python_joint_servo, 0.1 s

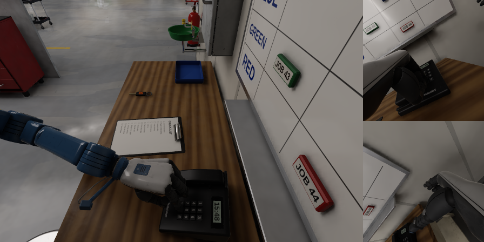R joints -43 13 70 133 67 -53 83, 340 -696 230, 92 29 -25, 18 -91 -39, 136, tips 21 -15 175, 30 148 177, 6 149 178, -18 150 173, -40 147 146. L joints 35 2 -70 94 6 -35 35, 592 -388 53, 26 -51 -82, -50 65 -56, 0, tips 30 -62 114, 25 -68 177, 9 -62 105, -14 -57 94, -31 -55 85. Torso joints 456. Camera 445 -549 611, 51 52 -68, 71 -71 0
right.servo_j([-0.756, 0.225, 1.229, 2.319, 1.176, -0.919, 1.454])
right.gripper.move(0.136)
right.move_thumb(0.021, -0.015, 0.175)
right.move_index(0.030, 0.148, 0.177)
right.move_middle(0.006, 0.149, 0.178)
right.move_ring(-0.018, 0.150, 0.173)
right.move_little(-0.040, 0.147, 0.146)
left.servo_j([0.608, 0.040, -1.220, 1.644, 0.099, -0.618, 0.605])
left.gripper.move(0.000)
left.move_thumb(0.030, -0.062, 0.114)
left.move_index(0.025, -0.068, 0.177)
left.move_middle(0.009, -0.062, 0.105)
left.move_ring(-0.014, -0.057, 0.094)
left.move_little(-0.031, -0.055, 0.085)
torso.move(0.456)

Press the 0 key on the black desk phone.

right.servo_j([-0.756, 0.227, 1.229, 2.319, 1.175, -0.920, 1.455])
left.servo_j([0.604, 0.036, -1.219, 1.633, 0.098, -0.612, 0.602])
left.move_thumb(0.030, -0.063, 0.114)
left.move_index(0.025, -0.066, 0.176)
left.move_middle(0.009, -0.062, 0.106)
